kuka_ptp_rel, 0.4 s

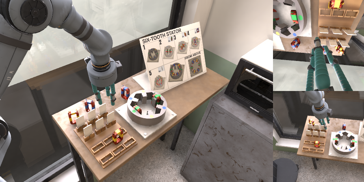R joints -38 48 32 106 -1 39 36, 593 53 126, 17 6 -98, -87 -46 -17, 45. Torso joints 916. Base. Camera 125 -336 727, 65 35 -67, 52 -85 6

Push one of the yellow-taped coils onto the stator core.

PTP_REL {A1 -6.58, A2 2.69, A3 -7.94, A4 16.20, A5 8.68, A6 -9.87, A7 -16.11}
